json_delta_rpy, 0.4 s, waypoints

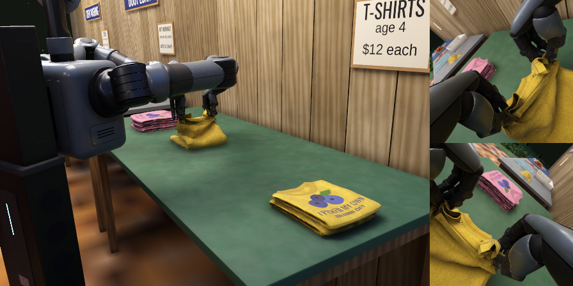R 696 -35 112, -2 0 -100, 35 94 -1, 1, tips 18 41 121, 24 58 124, 6 59 124, -13 54 121. L 575 33 117, 1 1 -100, -77 -63 -1, 0, tips 16 -42 121, 24 -56 124, 6 -55 123, -13 -53 121. Base. Camera -562 -904 441, 79 54 -29, 55 -83 -4

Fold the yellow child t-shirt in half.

{"right": {"position": {"x": 13.0, "y": 20.6, "z": -34.5}, "rotation": {"roll": 0.0, "pitch": -0.3, "yaw": 0.0}, "grip": 0.00, "thumb": {"thumb_x": 2.1, "thumb_y": 20.8, "thumb_z": -9.9}, "index": {"index_x": -1.0, "index_y": -14.1, "index_z": -6.0}, "middle": {"middle_x": 0.0, "middle_y": -7.6, "middle_z": -3.3}, "ring": {"ring_x": -0.1, "ring_y": -0.1, "ring_z": 0.0}}, "left": {"position": {"x": 12.5, "y": 24.4, "z": -34.9}, "rotation": {"roll": 0.0, "pitch": 0.0, "yaw": 0.5}, "thumb": {"thumb_x": 4.1, "thumb_y": -19.9, "thumb_z": -9.3}, "index": {"index_x": -1.0, "index_y": 14.1, "index_z": -6.0}, "middle": {"middle_x": 0.0, "middle_y": 3.9, "middle_z": -1.9}, "ring": {"ring_x": -0.1, "ring_y": 0.1, "ring_z": 0.0}}}
